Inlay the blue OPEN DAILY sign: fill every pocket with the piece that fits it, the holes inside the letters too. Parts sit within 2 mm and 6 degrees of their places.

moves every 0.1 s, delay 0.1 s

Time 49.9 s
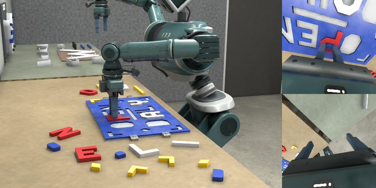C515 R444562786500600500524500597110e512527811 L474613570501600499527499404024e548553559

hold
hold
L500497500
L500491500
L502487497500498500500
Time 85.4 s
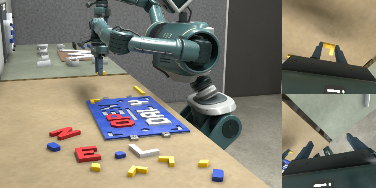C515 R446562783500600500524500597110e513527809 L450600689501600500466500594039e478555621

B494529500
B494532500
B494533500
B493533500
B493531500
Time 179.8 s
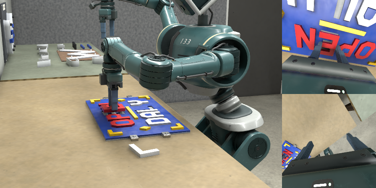C515 R458562722500600500524500597110e525526748 L472611587500600499526499404044e507565521

L500505499
L500505500
L500504500
L500503500
L500502500
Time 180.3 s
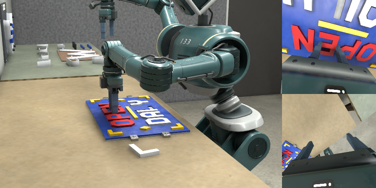C515 R458562722500600500524500597110e525526748 L473614587500600499526499404044e508567521

hold
hold
L500501500500500500510
L500501500500500500505
hold
hold
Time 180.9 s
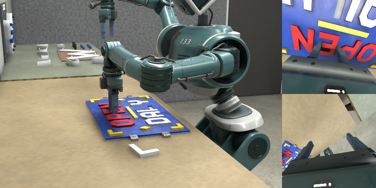C515 R458562722500600500524500597110e525527748 L473614587500600500526500404049e508567521

L500497500
L500491500
L501485498500502500500
L502482493500507500500
L503483486500514500539
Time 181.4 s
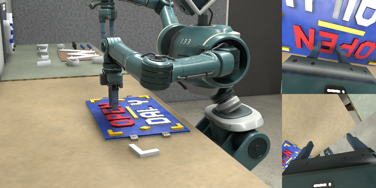C515 R458562722500600500524500597110e525526748 L473610586500600500524500403049e508565521

L505487479500520500500
L507491473500526500500
L507495469499531500500
L508498467499533500500
L508499466500533500500
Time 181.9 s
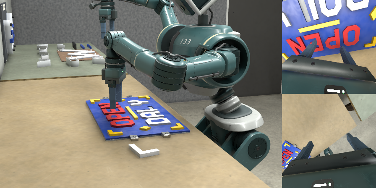C515 R458562722500600500524500597110e525526748 L476604573500600499477499403082e516563513

L508500466500533499500
L508500467499534499500
L508500467499534500500e528499484
L508500466500534500500
L508500466500533500500
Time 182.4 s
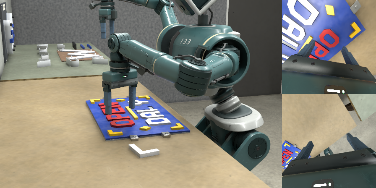C515 R458562722500600500524500597110e525527748 L481604554500600499423499436088e531565502

L508500466500533500500
L509500466499534499500
L509500466499534499500
L508500467500534500500
L508500467500534500500
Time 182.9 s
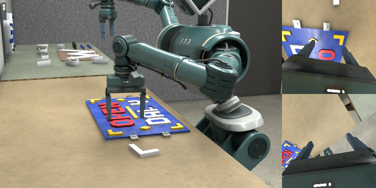C515 R458562722500600500524500597110e525527748 L486604535500600500400500494088e547566497

L508500466500534500500
L508500466500533500500
L508501467499533500500
L508502467499534499500
L508504468500533499500
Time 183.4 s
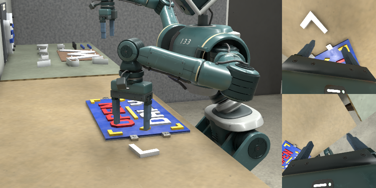C515 R458562722500600500524500597110e525527748 L491604516500600500417500555088e560566494

L507506470500531500500
L506508474499526500500
L505510480499520500500
L503511486500514500500
L502509492500508500500
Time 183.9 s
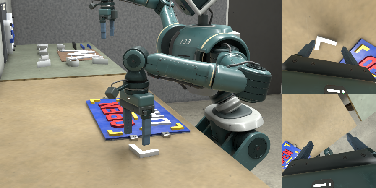C515 R458562722500600500524500597110e525527748 L494609502501600500452500588088e567567494

L501506496500504500500
hold
hold
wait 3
L499500501
hold
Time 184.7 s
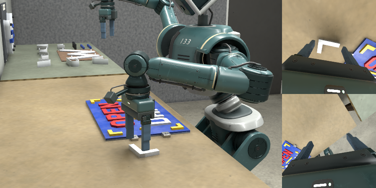C515 R458562722500600500524500597110e525526748 L495611500501600500457500590088e569567494

hold
hold
L500504500
L500508500
L500509500
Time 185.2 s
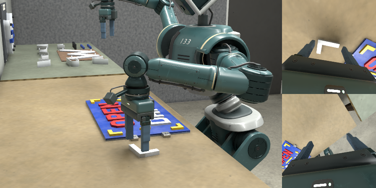C515 R458562722500600500524500597110e525526748 L495612501501600500457500590088e569567494

L500508500
L500506500
L500503500
hold
L500500500500500500483
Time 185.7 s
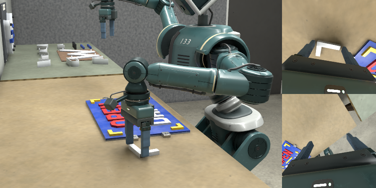C515 R458562722500600500524500597110e525526748 L495615501501600500457500590088e569568494

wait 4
L500501500500500500494
hold
hold
L500495500
L500489501
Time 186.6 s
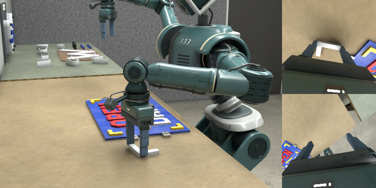C515 R458562722500600500524500597110e525526748 L495615501501600500457500590075e569568494

L501481507500497500500
L501476516500493500500
L502478526500489500500e493494499
L503483534500486499500e492495499
L504490542500482499500e489497499
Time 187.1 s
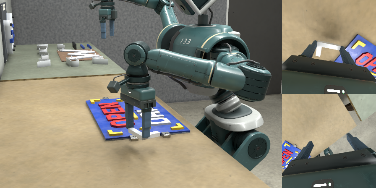C515 R458562722500600500524500597110e525526748 L495604509501600500446500584075e567566494

L503495548500480500500e486499500
L504498549500479500500e482500501
L504500550501478500500e479500501
L504500550501478500500e474499503
Re500500499 L504500550501479500500e471497505
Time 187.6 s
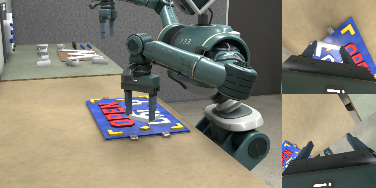C515 R458562722500600500524500597110e525526749 L497602536501600500418501557075e558565495

L503501549500479500500
L503500549500478500500
L504500550501478500500
L504500550501478500500
L504501549501478500500
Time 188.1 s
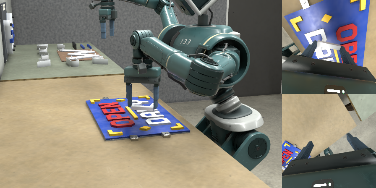C515 R458562722500600500524500597110e525526748 L499602564501600500402501520075e538564500

L504503549501479500500e458490526
L503506547500480501500e459491529
L503509542500481501500
L503511533501485500500
L502512524501489500500
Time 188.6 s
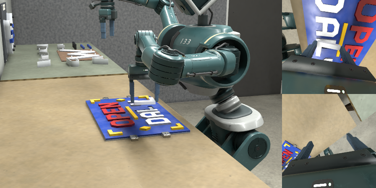C515 R458562723500600500524500597110e525526748 L500605589500600500401500483075e515560514

L501511515500493500500
L500508509500496500500
L500505503
hold
L500500500
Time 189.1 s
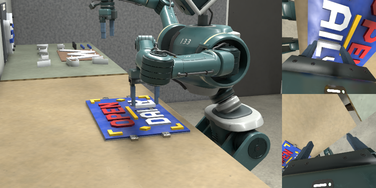C515 R458562722500600500524500597110e525526748 L501610595500600500404500474075e508562521

hold
hold
L500502499
L500504499501500500500
L501505500
L500505500
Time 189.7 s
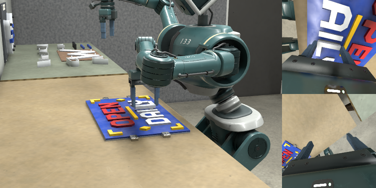C515 R458562722500600500524500597110e525526748 L501611595500600501404501474075e508563520

L500505500
L500505500
L500504500
L500504500
hold
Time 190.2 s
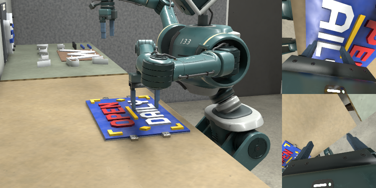C515 R458562722500600500524500597110e525526748 L501614595500600501404500474075e509564520

hold
L500501500500500500510
L500501500500500500505
hold
hold
L500498500
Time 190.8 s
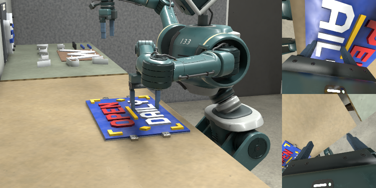C515 R458562722500600500524500597110e525526748 L501614595500600501404500474080e509565520

L500494500
L500487500
L500472500
L500459500500500500530
L501454500
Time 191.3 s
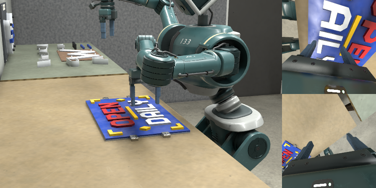C515 R458562722500600500524500597110e525526748 L501607595500600501404500474080e509561520

L501453500e503469504
L500455500e508461503
L500459501e509465502
L500468500e506477504
L500478500e505483503
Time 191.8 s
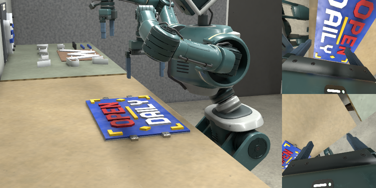C515 R458562722500600500524500597110e525526748 L501582595500600501404500474110e511543522

L500488500e504489501
Le502496500
hold
hold
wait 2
L500501500
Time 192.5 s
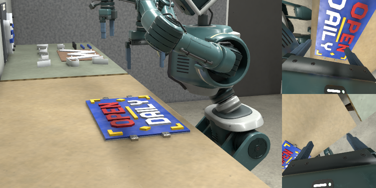C515 R458562722500600500524500597110e525526748 L501576595500600501404500474110e513538522

hold
hold
hold
hold
hold
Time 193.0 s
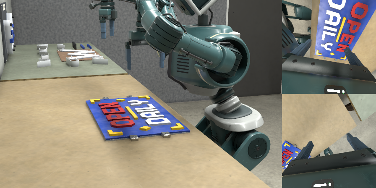C515 R458562722500600500524500597110e525526748 L501576595500600501404500474110e513538522

hold
hold
hold
hold
hold
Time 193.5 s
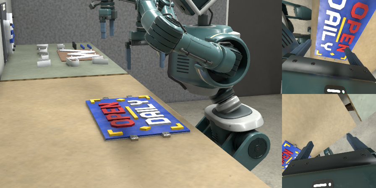C515 R458562722500600500524500597110e525526748 L501576595500600501404500474110e513538522

done
